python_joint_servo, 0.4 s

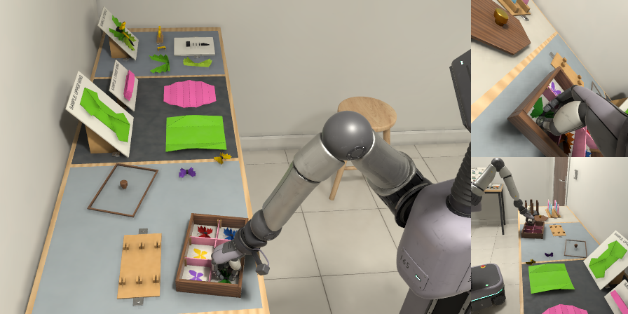R joints 142 -8 -11 126 7 12 20, 455 -225 22, -6 3 -100, 88 -47 -7, 5, tips 13 27 104, 13 52 105, 6 37 61, -8 34 55. Torso joints 672. Base. Camera 727 462 982, -30 -72 -62, -93 36 3
arm.servo_j([2.480, -0.137, -0.198, 2.193, 0.115, 0.215, 0.353])
arm.gripper.move(0.005)
arm.move_thumb(0.013, 0.027, 0.104)
arm.move_index(0.013, 0.052, 0.105)
arm.move_middle(0.006, 0.037, 0.061)
arm.move_ring(-0.008, 0.034, 0.055)
torso.move(0.672)
base.move(0.000, 0.000, 0.000)

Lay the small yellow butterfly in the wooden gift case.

arm.servo_j([2.623, -0.148, -0.204, 2.217, 0.101, 0.097, 0.337])
arm.gripper.move(0.006)
arm.move_thumb(0.013, 0.026, 0.104)
arm.move_middle(0.006, 0.037, 0.062)
